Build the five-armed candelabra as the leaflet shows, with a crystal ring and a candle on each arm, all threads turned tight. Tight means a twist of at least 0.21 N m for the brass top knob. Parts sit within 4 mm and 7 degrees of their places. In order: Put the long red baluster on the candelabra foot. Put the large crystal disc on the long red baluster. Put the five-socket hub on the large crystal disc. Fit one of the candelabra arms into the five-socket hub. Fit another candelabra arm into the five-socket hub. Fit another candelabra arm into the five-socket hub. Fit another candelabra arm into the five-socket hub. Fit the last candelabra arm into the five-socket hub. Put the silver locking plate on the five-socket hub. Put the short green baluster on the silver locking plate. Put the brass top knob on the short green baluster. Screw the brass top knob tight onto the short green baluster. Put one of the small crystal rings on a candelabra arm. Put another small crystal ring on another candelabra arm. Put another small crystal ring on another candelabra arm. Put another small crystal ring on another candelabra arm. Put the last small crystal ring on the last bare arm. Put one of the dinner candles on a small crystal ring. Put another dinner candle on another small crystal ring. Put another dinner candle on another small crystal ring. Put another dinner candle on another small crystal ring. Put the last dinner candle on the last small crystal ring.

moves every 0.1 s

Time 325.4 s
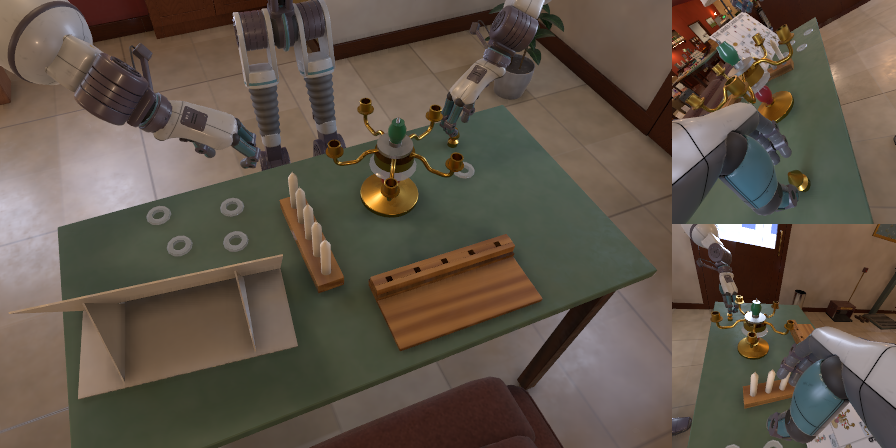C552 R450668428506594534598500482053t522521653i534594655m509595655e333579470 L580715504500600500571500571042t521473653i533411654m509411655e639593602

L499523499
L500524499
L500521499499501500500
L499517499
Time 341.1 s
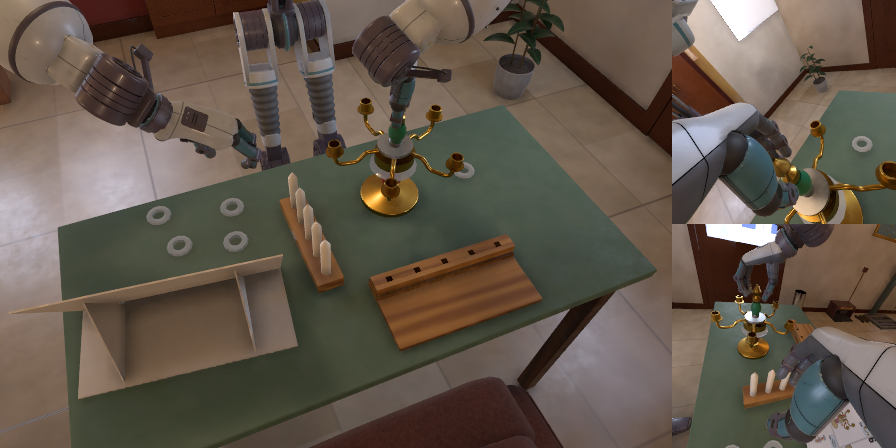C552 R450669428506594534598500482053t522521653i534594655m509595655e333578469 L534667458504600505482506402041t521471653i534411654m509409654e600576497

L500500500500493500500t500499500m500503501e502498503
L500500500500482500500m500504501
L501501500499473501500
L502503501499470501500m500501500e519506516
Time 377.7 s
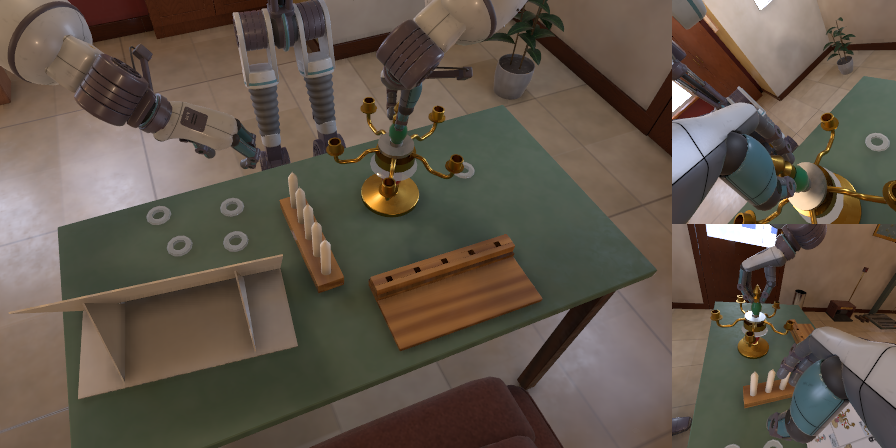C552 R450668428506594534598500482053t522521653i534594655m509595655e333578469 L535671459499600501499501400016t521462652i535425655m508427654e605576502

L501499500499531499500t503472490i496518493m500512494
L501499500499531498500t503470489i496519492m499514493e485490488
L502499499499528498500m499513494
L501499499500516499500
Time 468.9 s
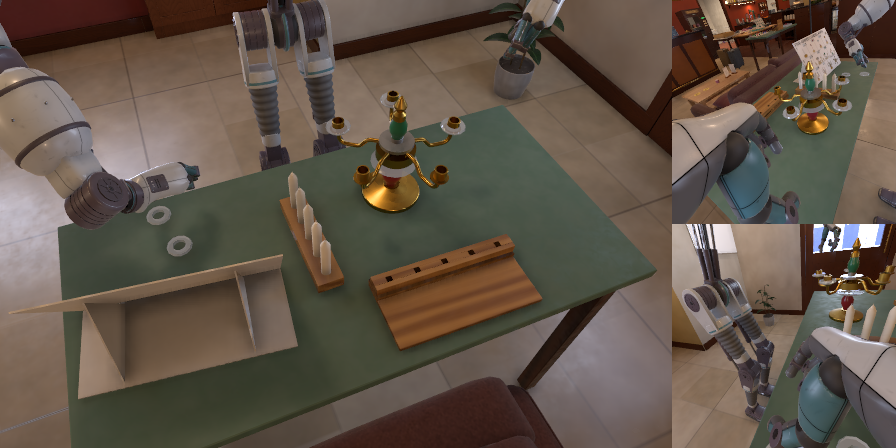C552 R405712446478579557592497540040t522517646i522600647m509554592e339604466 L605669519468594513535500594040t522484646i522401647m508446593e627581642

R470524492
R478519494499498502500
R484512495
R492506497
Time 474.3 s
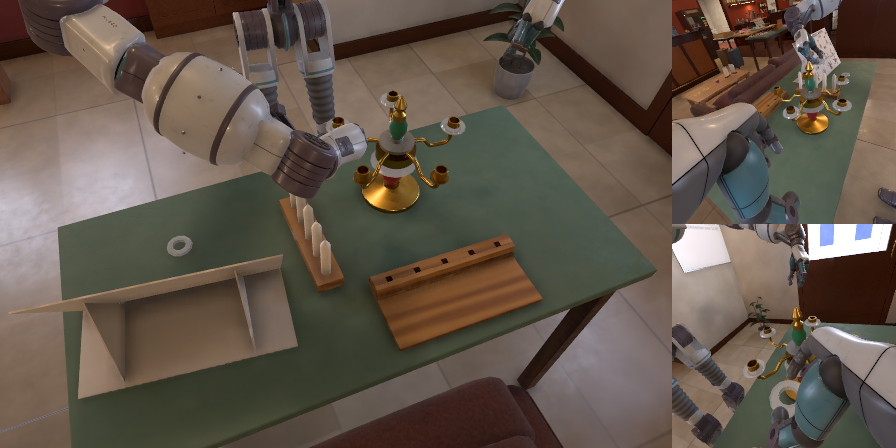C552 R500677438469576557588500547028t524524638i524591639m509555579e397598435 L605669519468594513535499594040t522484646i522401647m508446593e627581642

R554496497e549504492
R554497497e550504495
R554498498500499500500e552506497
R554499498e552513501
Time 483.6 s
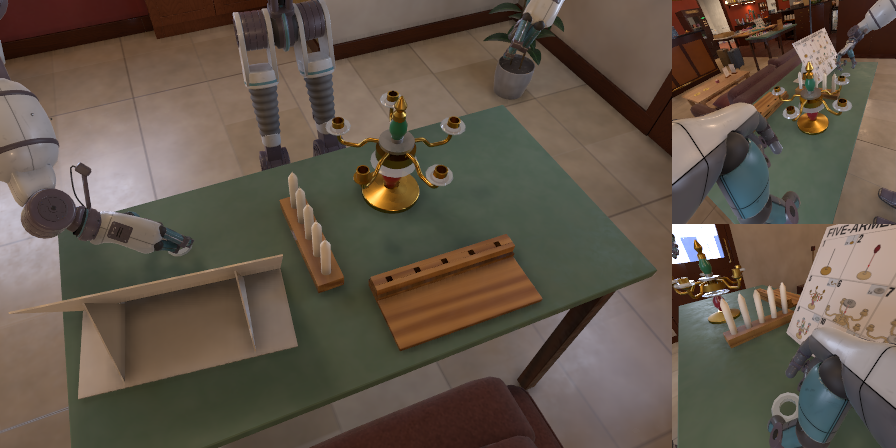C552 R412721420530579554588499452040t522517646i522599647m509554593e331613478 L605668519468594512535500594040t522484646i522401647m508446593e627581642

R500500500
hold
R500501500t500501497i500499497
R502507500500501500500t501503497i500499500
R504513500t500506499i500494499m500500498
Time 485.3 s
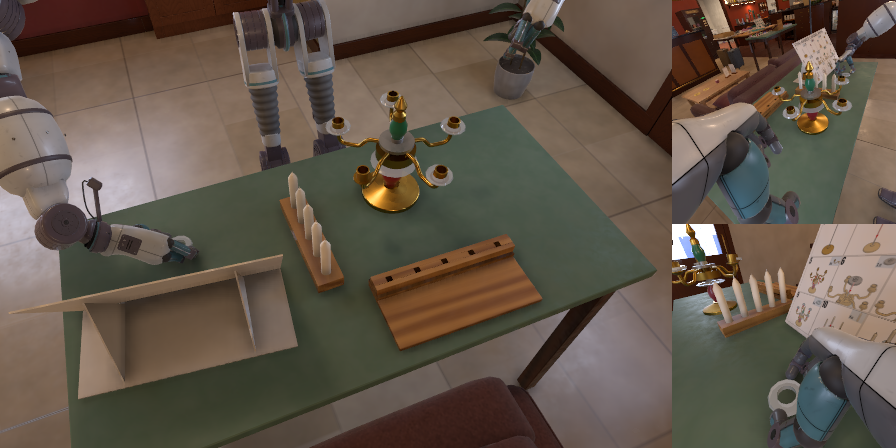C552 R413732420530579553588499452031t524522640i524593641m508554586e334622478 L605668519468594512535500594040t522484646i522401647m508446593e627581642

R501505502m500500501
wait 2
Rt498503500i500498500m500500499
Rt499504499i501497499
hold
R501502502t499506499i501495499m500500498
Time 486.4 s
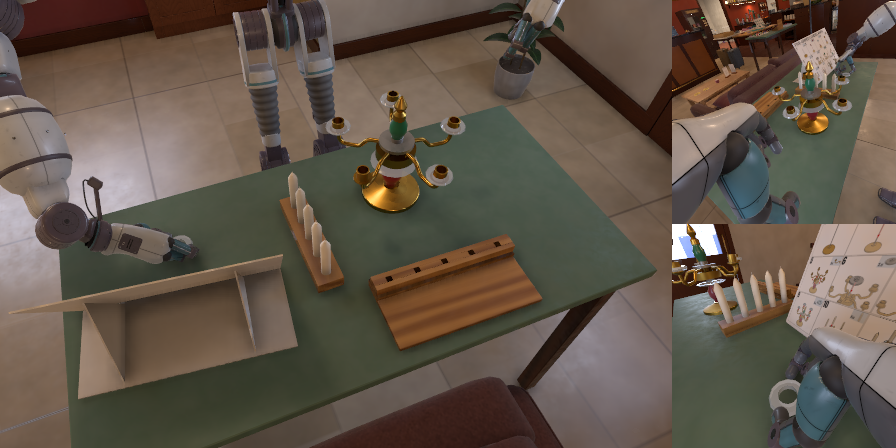C552 R413731420530579554588500452028t523525638i525591640m508555584e333621479 L605669519468594512535500594040t522484646i522401647m508446593e627581642

R511472500t500503499i500497499m500500499
R520467502501499500500t500504499i500496499
R532465503501498499500e499485495
R540467504501497499500t501505498i501495498
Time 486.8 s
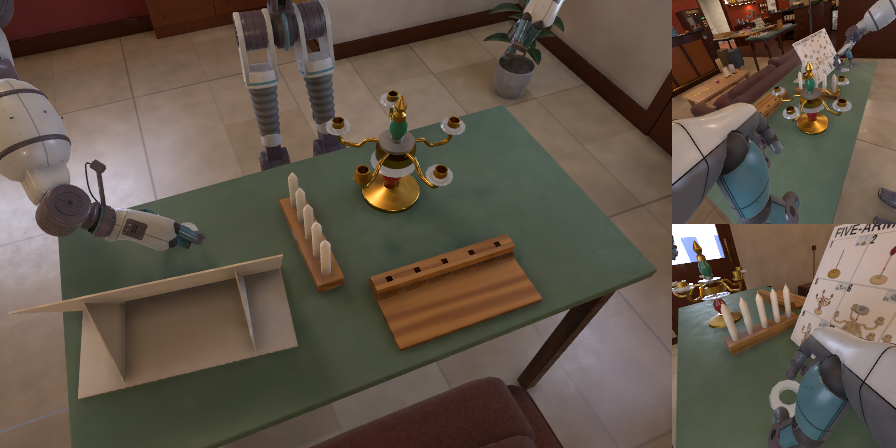C552 R421718421529579554588499453028t523525638i524591640m508555583e331615479 L605668519468594512535500594040t522484646i522401647m508446593e627581642

R544467505500497499500t501506498i501494498m500500499
R544468506501497500500t501507498
R544466506501497499500i501493497m500500498
R544467506501497499500t501508498i501492497e509493487
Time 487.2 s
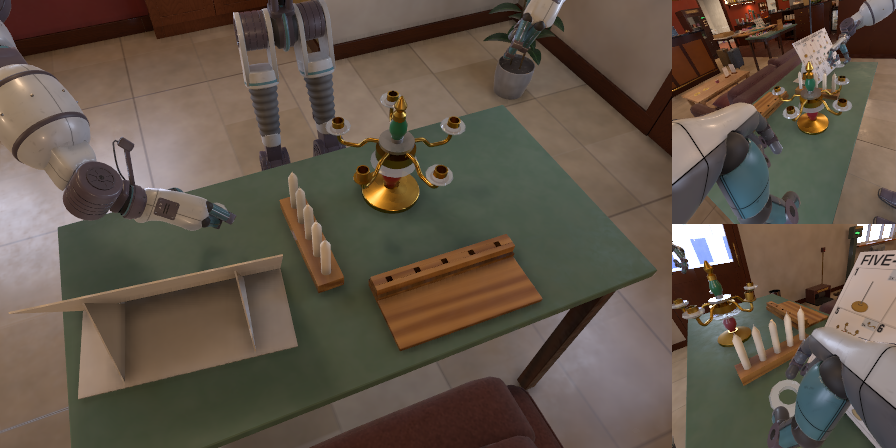C552 R440704424527578556590499457028t523525637i525592639m508555582e333612475 L605668519468594512535500594040t522484646i522401647m508446593e627581642

R545469506500497499500t501509497m500500498e511493485
R546470505500497499500i501491497m500501498e513495484
R547472506501497499500e516498482
R549474506501497499500e519499480
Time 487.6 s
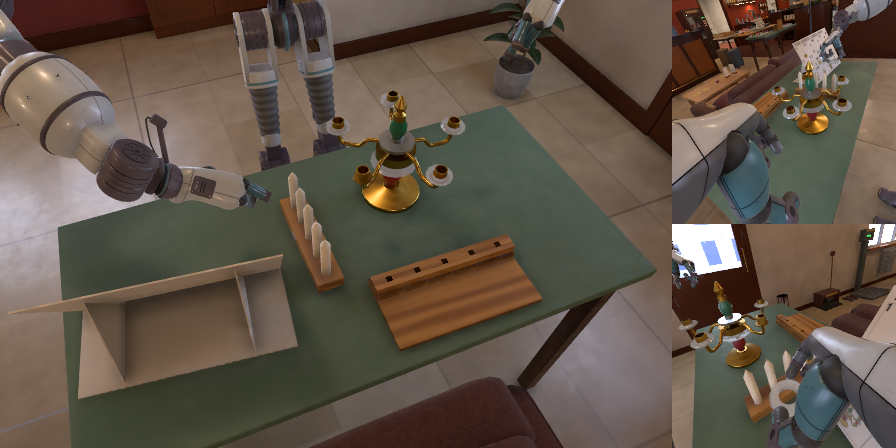C552 R459692427525578558592499461029t524525637i524592639m508556579e339610468 L605668519468594512535500594040t522484646i522401647m508446593e627581642

R550477506501497499500e522500479
R551479507500497499500e525501478
R552482506500497499500e528502477
R553485507500497499500e532503476
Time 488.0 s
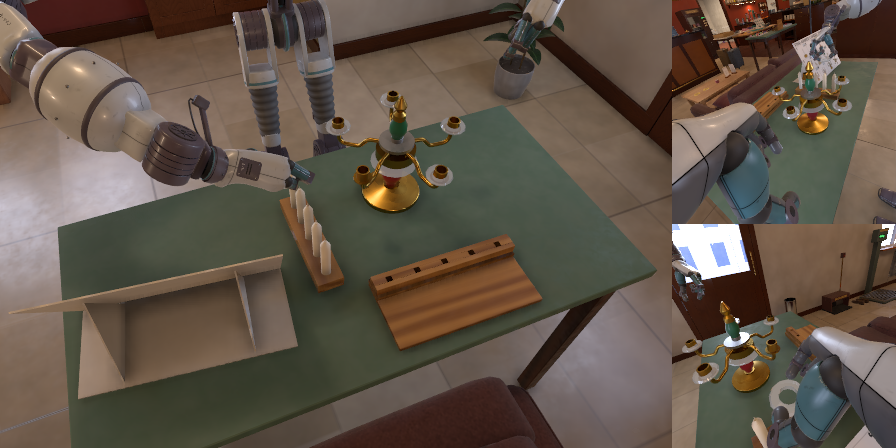C552 R480683430523577559594498465029t524524637i524592639m508556579e349610459 L605668519468594512535500594040t522484646i522401647m508446593e627581642

R554487507501497499500e535503476
R554488507501497499500e537503477
R553490507500497499500e539503477
R551492507500497499500e539503479
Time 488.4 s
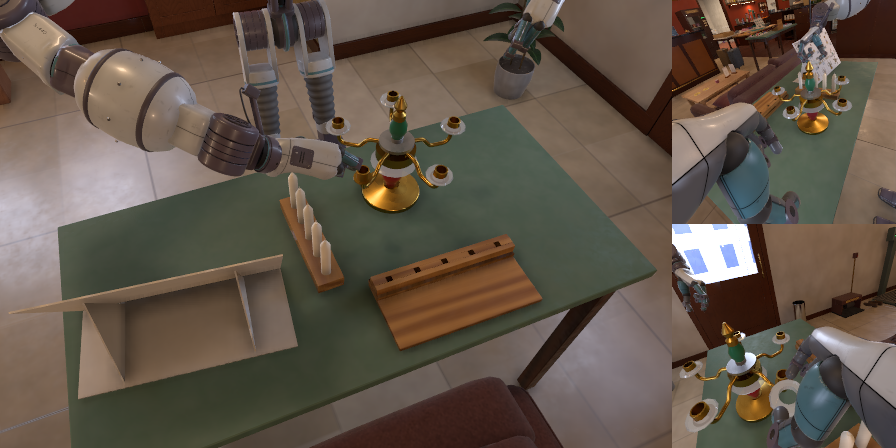C552 R502678433521576561595498470029t524524637i524592639m508556579e365611449 L605668519468594512535500594040t522484646i522401647m508446593e627581642

R544498506500497500500
R535503505500498500500
R520510503
R508514502
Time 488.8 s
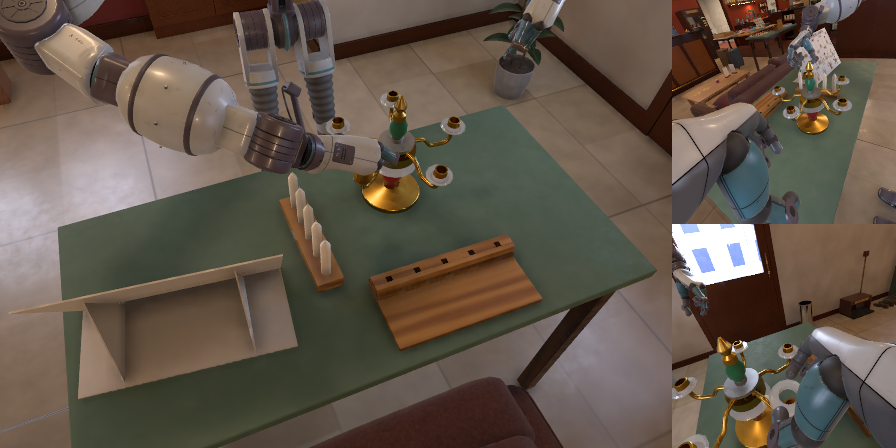C552 R517679436518576562596498474029t524524637i524592639m508556579e378614444 L606669519468594512535500594040t522484646i522401647m508446593e627581642

R501510500
hold
hold
R500500501
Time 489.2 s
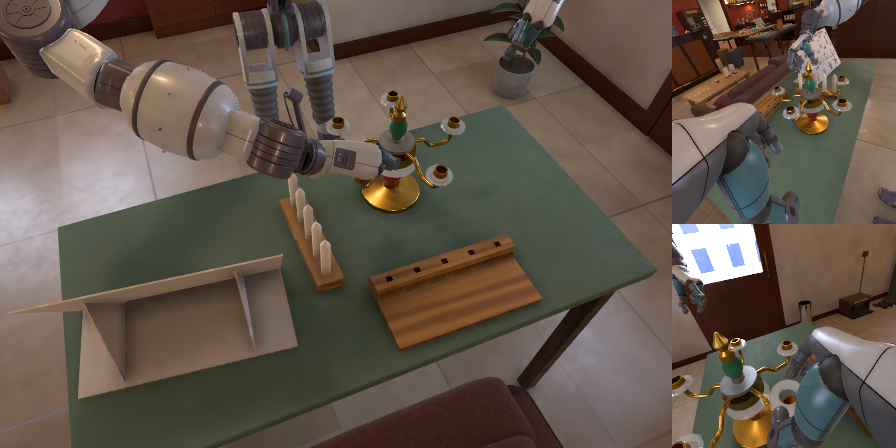C552 R517681435519576562596498473029t524524637i524592639m508556579e378615444 L605668519468594512535500594040t522484646i522401647m508446593e627581642

hold
hold
R499500500498500500500
R499501500497500501500
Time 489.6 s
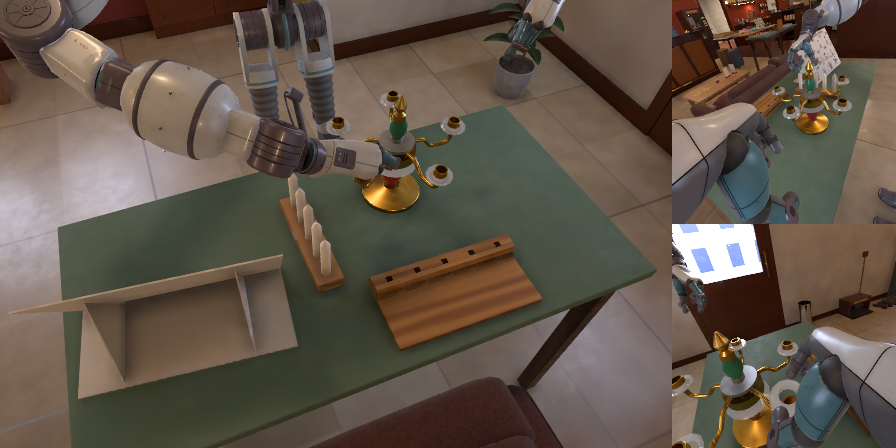C552 R517682436519577561596498473029t524524637i524592639m508556579e378615444 L605668519468594512535500594040t522484646i522401647m508446593e627581642

R499501500497500502500
R499501500497500502500
R499501500496499502500
R499501500496499502500
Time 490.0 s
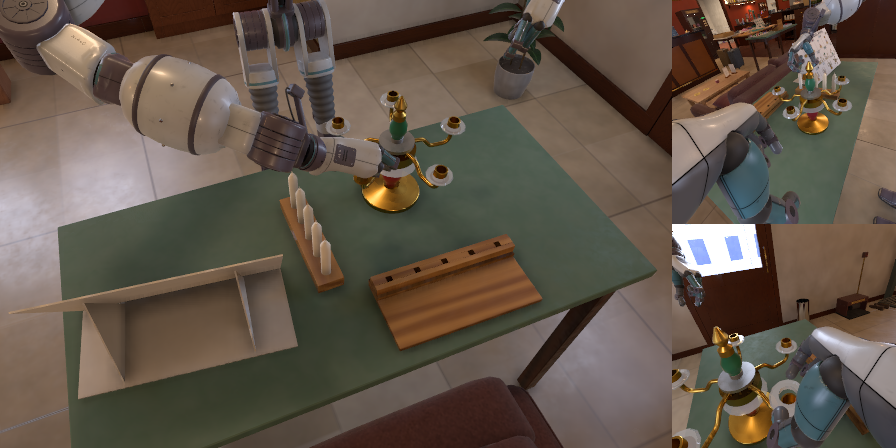C552 R516682435517580558596499474029t524524637i524592639m508556579e378613444 L605668519468594512535500594040t522484646i522401647m508446593e627581642

R499501500497500501500
R499501500497500501500
Re500494498
hold
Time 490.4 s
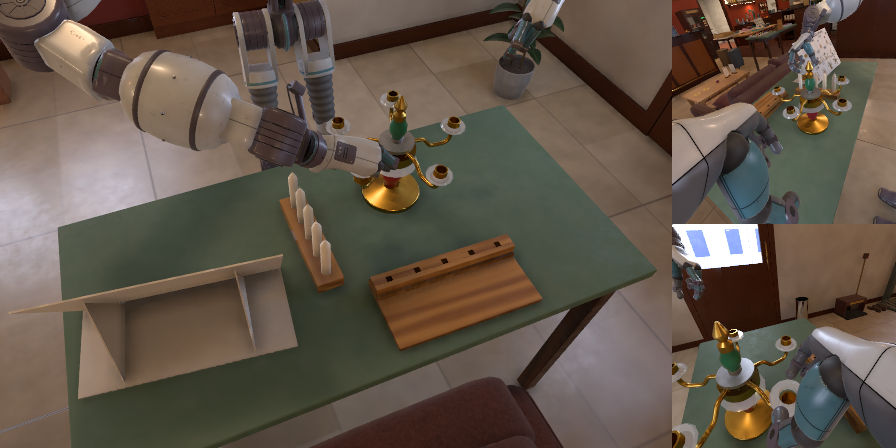C552 R516683435516582554597499474029t524524637i524592639m508556579e378611443 L605668519468594512535500594040t522484646i522401647m508446593e627581642

hold
hold
R500502500500500501500
R500504500500501501500
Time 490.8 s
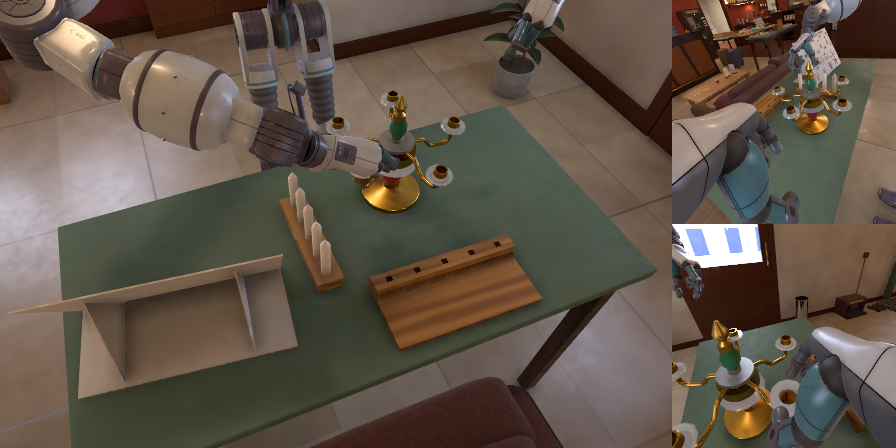C552 R516683435515583554597500474029t524524637i524592639m508556579e378610443 L605668519468594512535500594040t522484646i522401647m508446593e627581642

R500505500500501501500
R500505500
R500504500
hold
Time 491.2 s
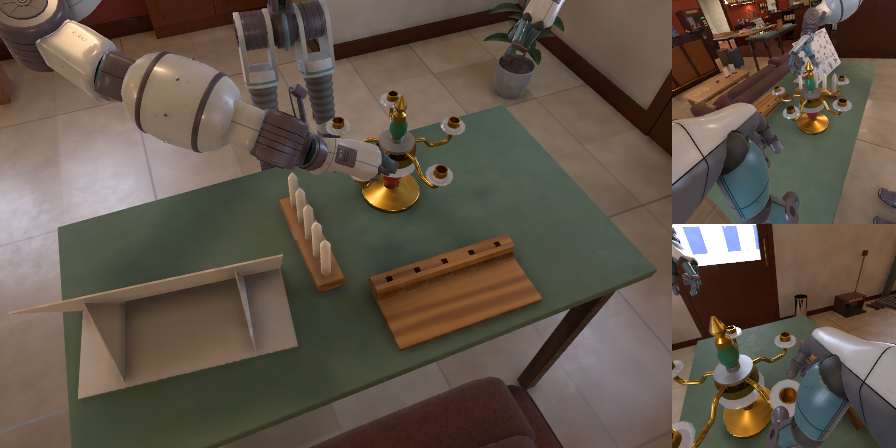C552 R516685435515583554596500473029t524524637i524592639m508556579e378611443 L605668519468594512535500594040t522484646i522401647m508446593e627581642

R500500500
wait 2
R500504500
R500508501
R501510501
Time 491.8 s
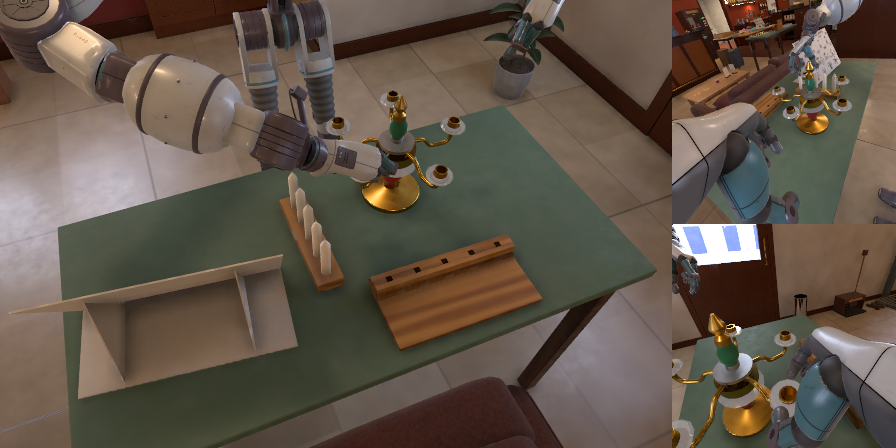C552 R516687436515583554596500473029t524524637i524592639m508556579e379612443 L605668519468594512535500594040t522484646i522401647m508446593e627581642

R501508500
hold
hold
R500500500
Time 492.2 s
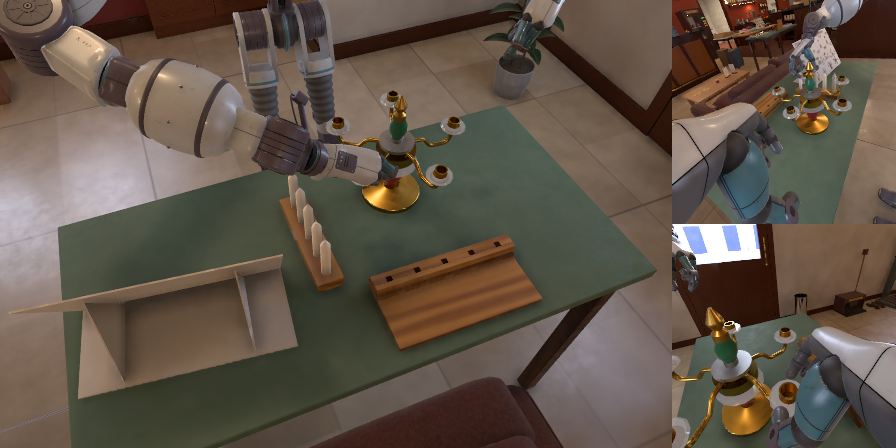C552 R516689436515583554596500473029t524524637i524592639m508556579e379613443 L605668519468594512535500594040t522484646i522401647m508446593e627581642

hold
R500501500500499500500t500507498i501493498
R500500500t500502499i500498499
Rt500500501i500500501
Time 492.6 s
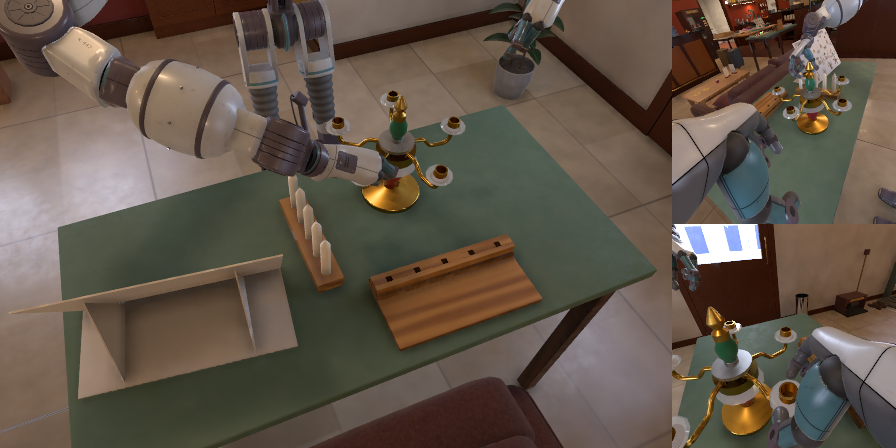C552 R516689436514583554597500474029t524524637i524592639m508556579e379614443 L605668519468594512535500594040t522484646i522401647m508446593e627581642

Rt500499502i500501502
Rt499499503i499501503
Rt499498503i499502503
Rt499497506i499503506
Rt498497506i499503507
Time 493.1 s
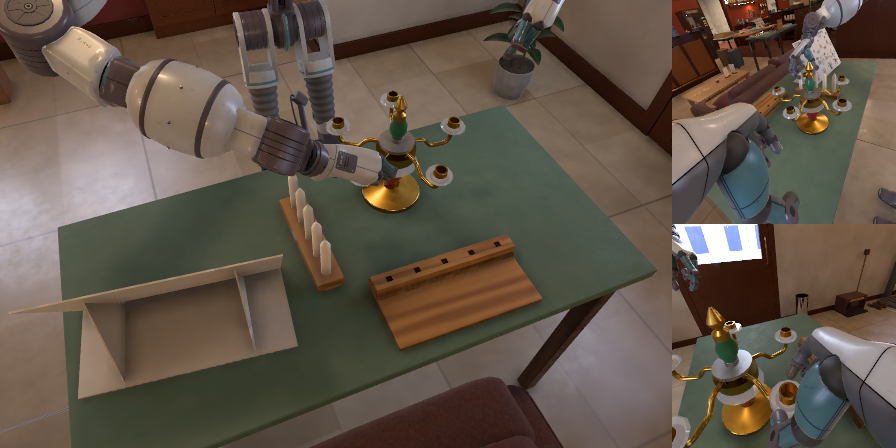C552 R516689436514583554597500474033t523522642i523595644m508556579e379614443 L605668519468594512535500594040t522484646i522401647m508446593e627581642

Rt499498504i499503505
Ri500500501
Rt500499500i500500499m500499505
Rt500497500i500501499m500498509
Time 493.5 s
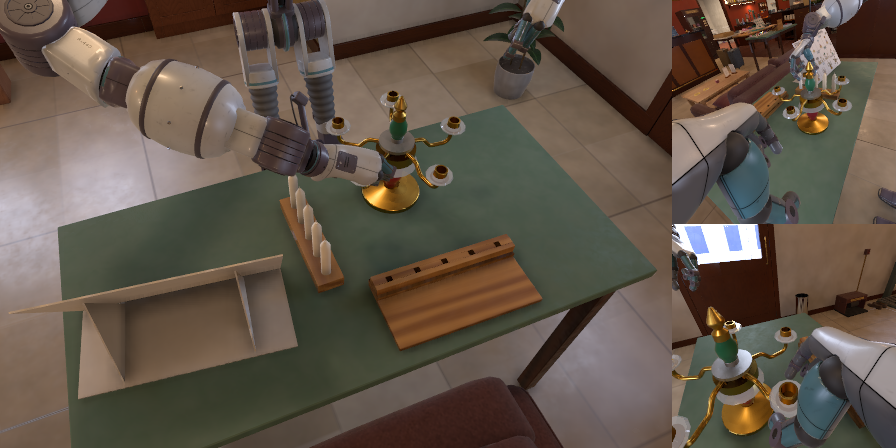C552 R516689436514583554597500474036t522520646i523596648m508556580e379614443 L605668519468594512535500594040t522484646i522401647m508446593e627581642

Ri499503499m500498509
Rm500500507
R500498500t500499500m500500505
R500492500
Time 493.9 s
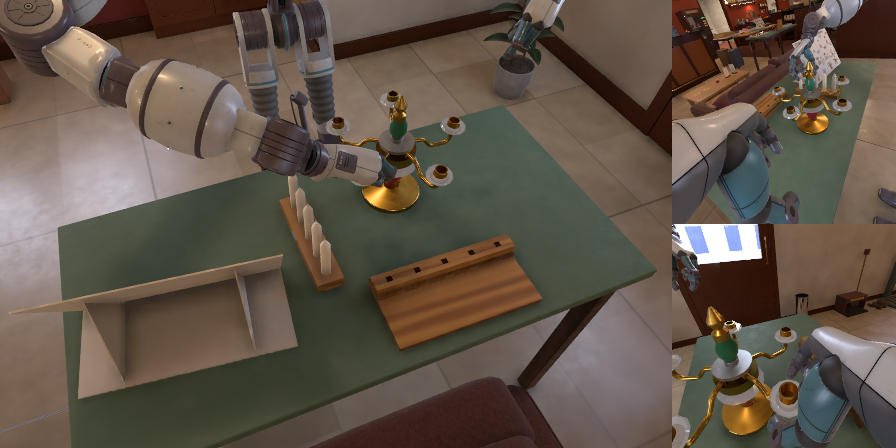C552 R516689436514583554597500474039t522517646i522599647m508554591e379614443 L605668519468594512535500594040t522484646i522401647m508446593e627581642

R500484500m500500502e498488498
R499476499
R499471498
R499472499
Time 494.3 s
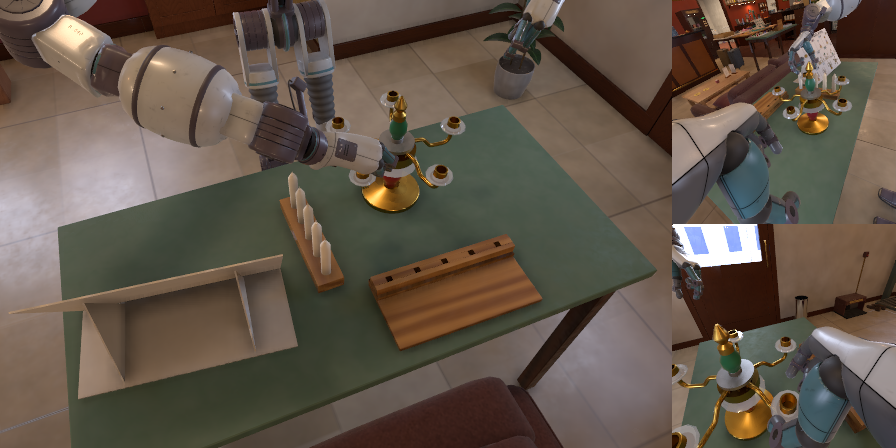C552 R516680435514583554596500474040t522517646i522599647m508554593e378608443 L605668519468594512535500594040t522484646i522401647m508446593e627581642

R500474499
R500479499
R499485500e498489499
R500492500
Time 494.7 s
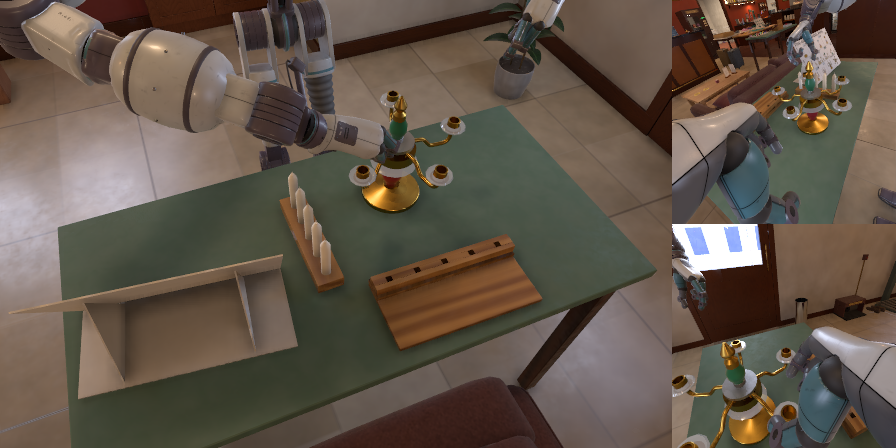C552 R516671435514583554597500474040t522517646i522599647m508554593e376604442 L605668519468594512535500594040t522484646i522401647m508446593e627581642

R500497499
R500501500
hold
hold
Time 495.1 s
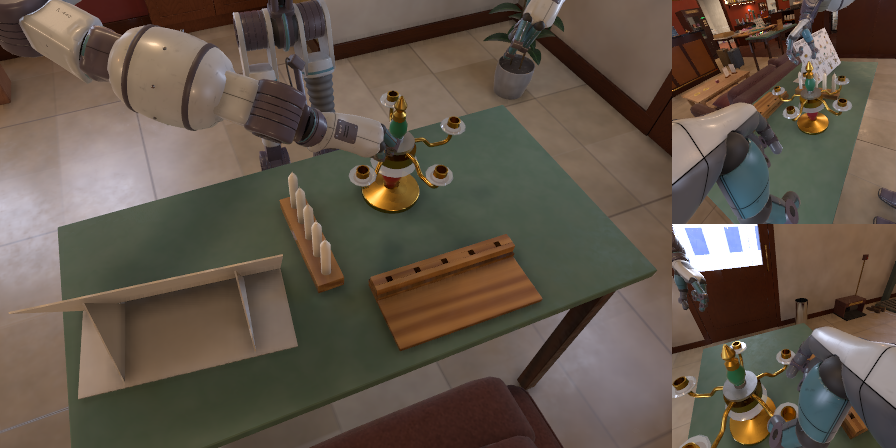C552 R516670435514583554597500474040t522517646i522599647m508554593e376603442 L605668519468594512535500594040t522484646i522401647m508446593e627581642

Rt500497502i501505503m500500505
Rt501488506i504515507m499502525
Rt500479507i505523507m498528550
Rt494477503i507519503m500567552
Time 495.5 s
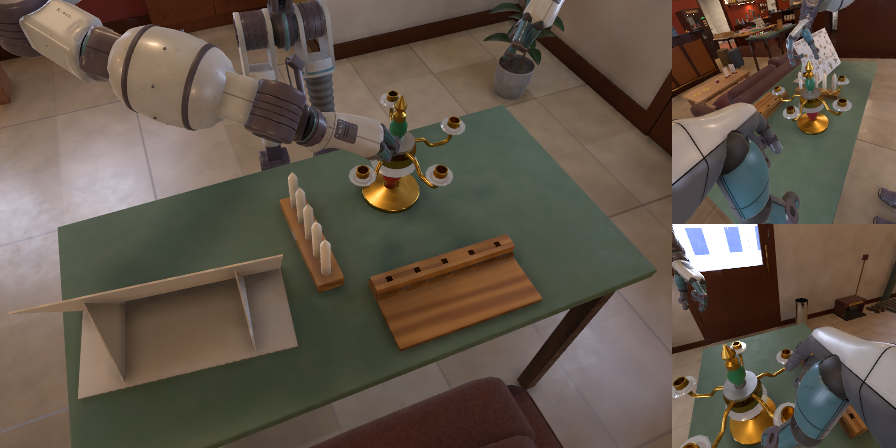C552 R516670435514583554597500474075t522499653i526621655m507569635e376603442 L605668519468594512535500594040t522484646i522401647m508446593e627581642

Rt498483500i508512500m502563532
Rt502491499i506506499m503545509
Rt503496499m501519500
Rt501499500
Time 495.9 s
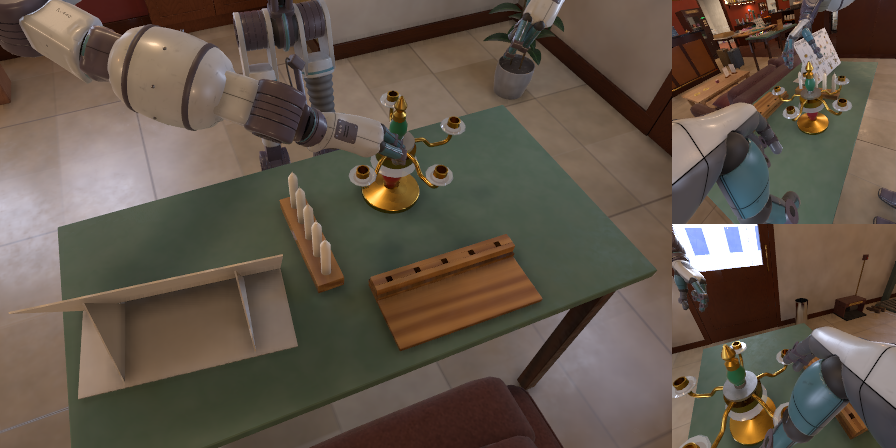C552 R516670435514583554597500474119t522487652i533629654m509628655e376603442 L605668519468594512535500594040t522484646i522401647m508446593e627581642

Rt500501501i501496501m500498500
R497500497498498501500t500505501i501492501m500493500
R493500493495496501500t500508502i500490501m500490500
R490500490492494501500t500510501i500490500m500489500
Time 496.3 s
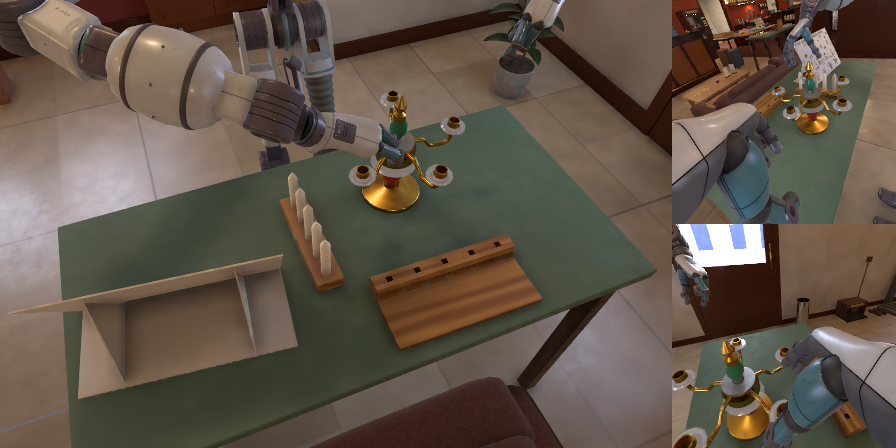C552 R514670433512585551597500477107t522492653i534619655m509620655e376603442 L605668519468594512535500594040t522484646i522401647m508446593e627581642

R487502488490492501500t500511501i500491500m500489500
R485504486489490501500t500508500i500490500m500489500
R483507484488489502500i500490500m500489500
R483510483487488501500t500502498i500490500m500489500
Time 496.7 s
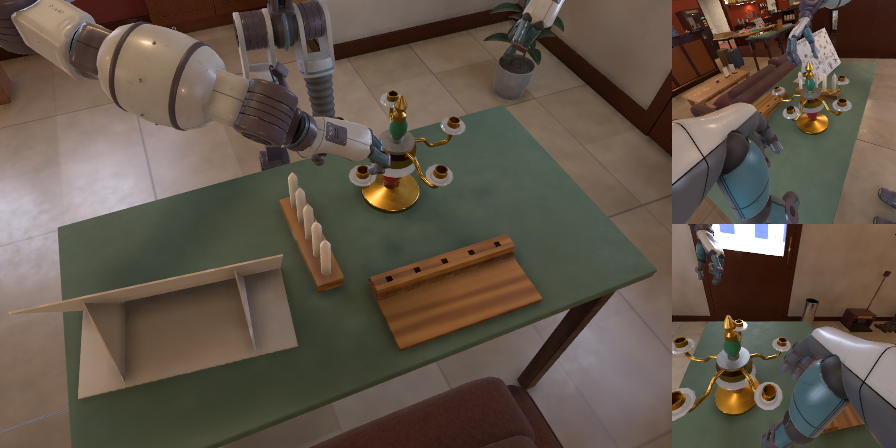C552 R507673426504593537600499492083t522502654i534606655m509606655e375602443 L605668519468594512535500594040t522484646i522401647m508446593e627581642

R483513483486488501500t500505500i500490500m500490500e497498501
R482517484486489501500t500509500i500490500m500490500e496499501
R481519484486489500500t500510500i500489500m500489500e494502503
R481523484487489500500t500510500i500489500m500489500e494506504
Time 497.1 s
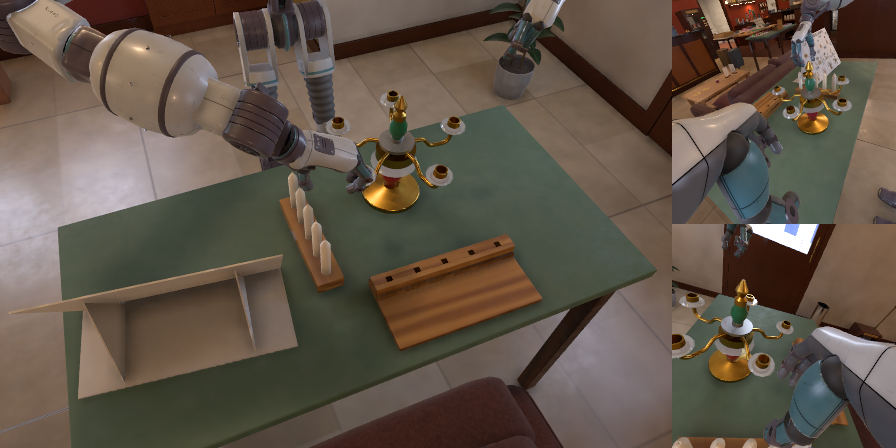C552 R499681418500598518600498509060t522512654i534593655m509592655e373603443 L605668519468594512535500594040t522484646i522401647m508446593e627581642

R482524484487489500500t500510500i500494500m500495500e495507504
R484524487489490500500t500510500i500495500m500496500e496508503
R487522489491492500500t500511500e496508503
R491516491493494500500t500506500m500499500e497505503
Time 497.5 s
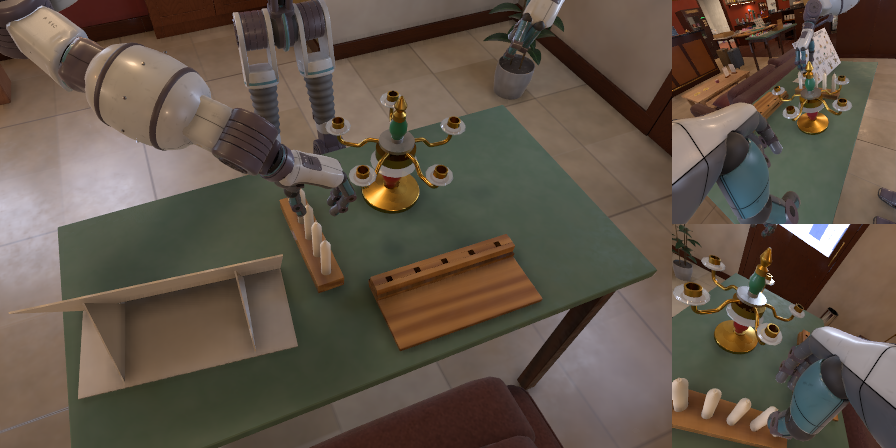C552 R493690412499600503597500523041t522524654i534586655m509586655e371606445 L605668519468594512535500594040t522484646i522401647m508446593e627581642

R494511494495496500500t500504499i500497499m500497499
R496506497t500501500i500500499m500499500
Rt500504500
R500500500t500505500i500499500m500498500
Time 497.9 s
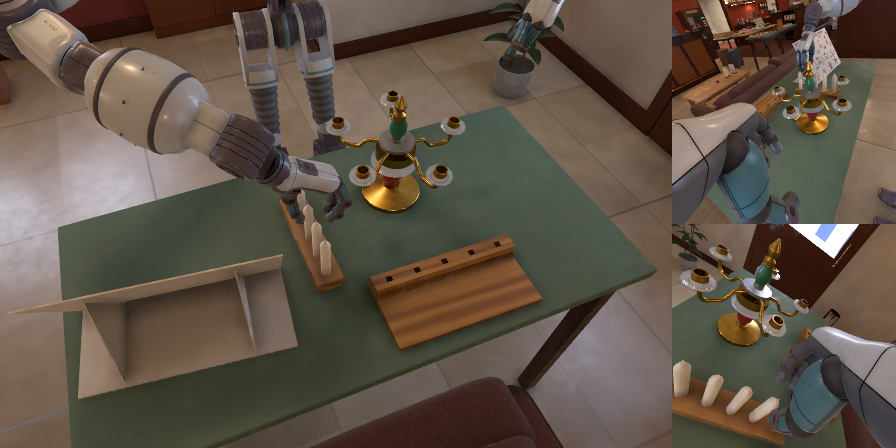C552 R492692411500600500597500525037t522528653i534585654m509585655e370607446 L605668519468594512535500594040t522484646i522401647m508446593e627581642

Rt500502500i500500501m500501500
R500502500t500501500m500501500
R500508500i500501500
R500516501500500499500
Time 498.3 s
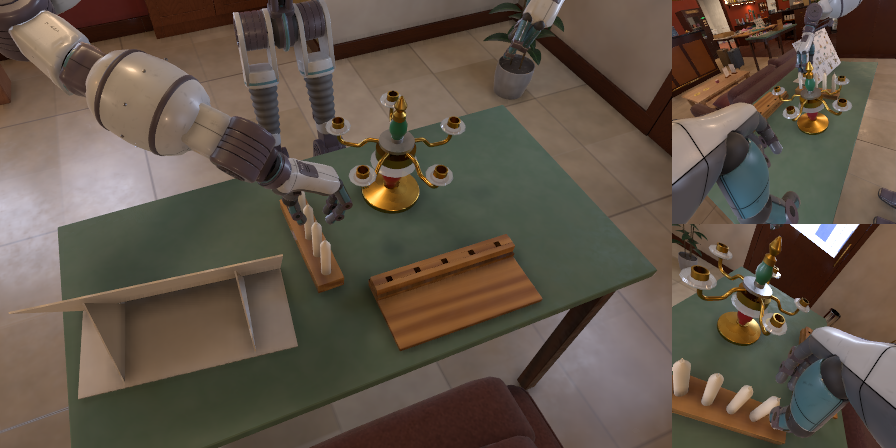C552 R492694411500600500597500525035t522530653i534585655m509586655e371608446 L605668519468594512535500594040t522484646i522401647m508446593e627581642

R500522501
R500524501
R500520500499500500500e503507500
R500516501e502504500
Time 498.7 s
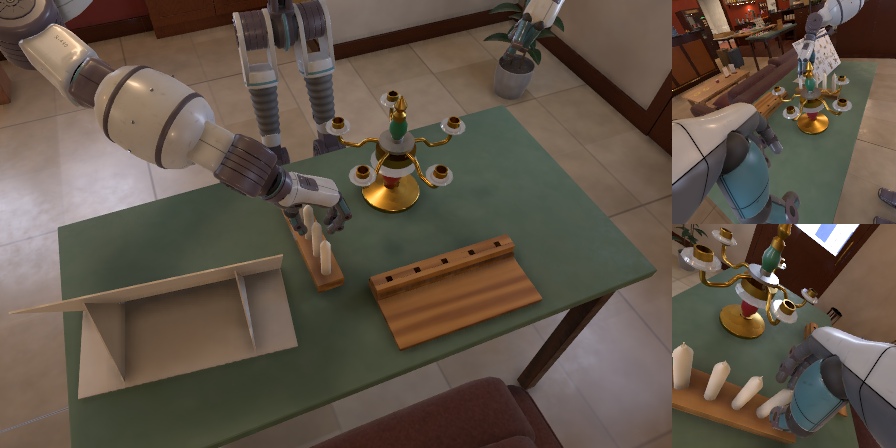C552 R492704411500600500597500525035t522530653i534586655m509586655e372612446 L605668519468594512535500594040t522484646i522401647m508446593e627581642

R500508500
hold
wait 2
Rt500502500i500499500m500498500
Rt500506500i500495500m500495500
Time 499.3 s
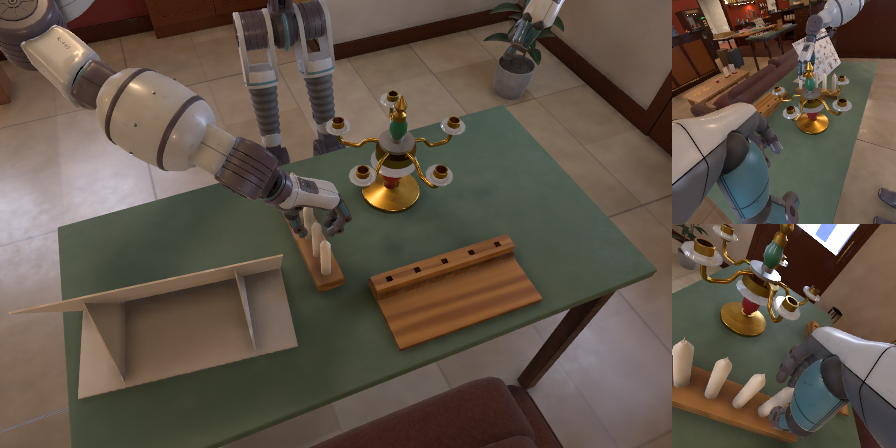C552 R492705411500600500597500525035t522530653i534585655m509585655e372613446 L605668519468594512535500594040t522484646i522401647m508446593e627581642

Rm500495500
Rt499505500i500495500m500495500
Rt499504500i500495500m500495500
Rt500504500i500495500m500495500
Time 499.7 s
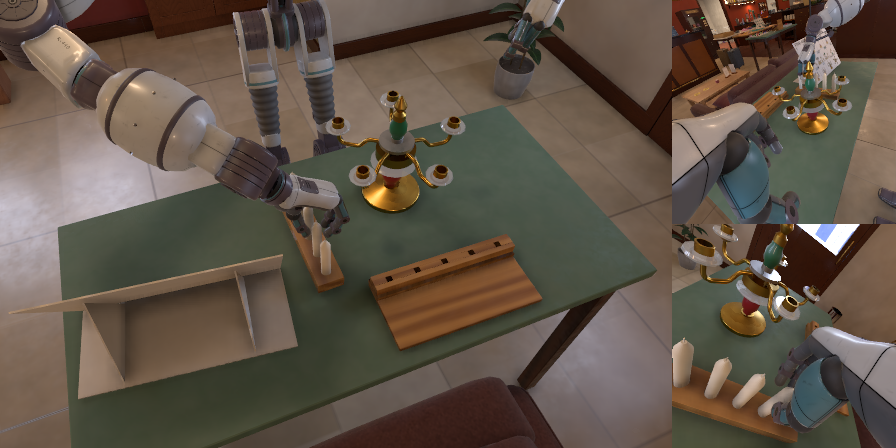C552 R492705411500600500597500525021t521537653i534579655m509579655e372613446 L605668519468594512535500594040t522484646i522401647m508446593e627581642

Rt500505500i500495500m500495500
Rt500505500i500495500m500495500
Rt500500499i500495500m500499500
Rt500499499i500495500m500500499
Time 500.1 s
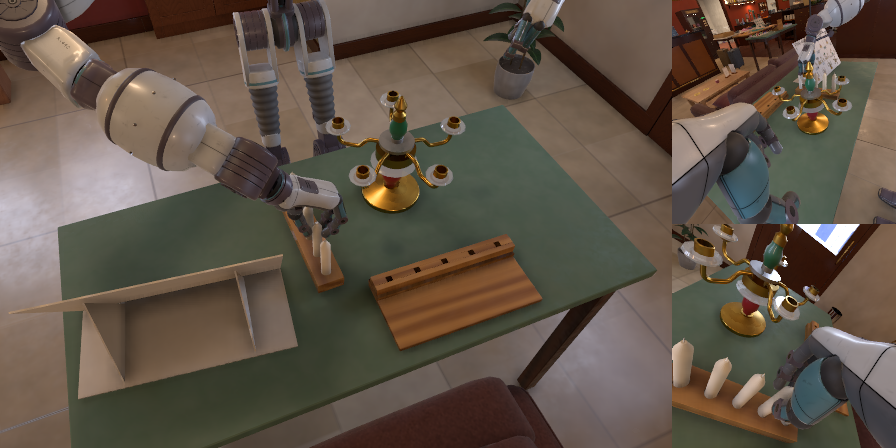C552 R492705411500600500597500525014t522540654i534573655m509575655e372613446 L605668519468594512535500594040t522484646i522401647m508446593e627581642

Ri500495500
Ri500499500m500499500
Rt501507499i499498499m500496499
Rt501512497i499497498m500494498
